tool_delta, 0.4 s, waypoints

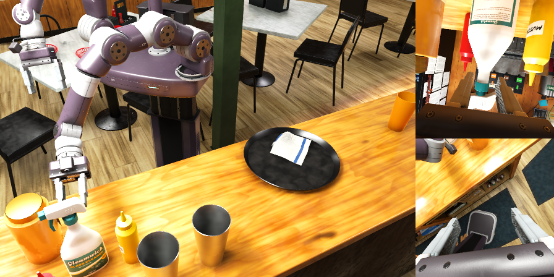R -523 540 943, 15 92 -37, -99 14 -5, 94. L -342 651 550, 26 34 -90, 96 -2 27, 43. Camera 1802, 0 62 78, 100 0 0

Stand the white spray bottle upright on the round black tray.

R500500500 L499501508
